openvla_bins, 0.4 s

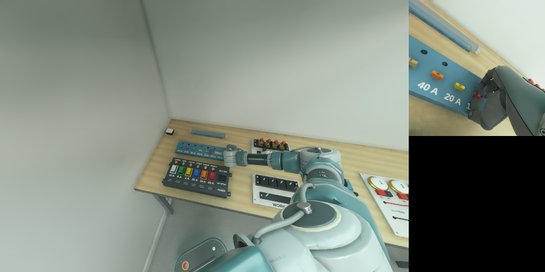R 149 126 865, 3 56 83, 29 -80 53, 7, tips 18 31 106, 18 63 107, 7 43 74, -10 40 66, -22 39 59. Base. Camera 751, 0 -66 -75

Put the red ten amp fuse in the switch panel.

128 128 128 128 128 128 0 128 132 128 129 123 129 128 128 128 128 128 128 128 128 128 128 128 128
